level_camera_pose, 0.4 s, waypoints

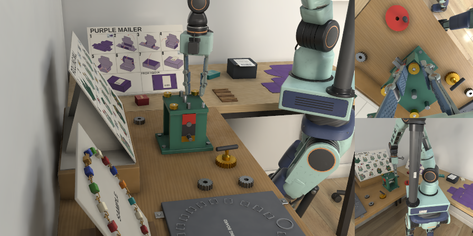R 69 459 1276, 1 100 0, 97 -1 -26, 34. Base. Camera 633, 1 41 91, 100 -3 0
R517615569501600500597499474034 B500500500

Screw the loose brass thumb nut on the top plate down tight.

R517615569500600500581500558034 B499500500
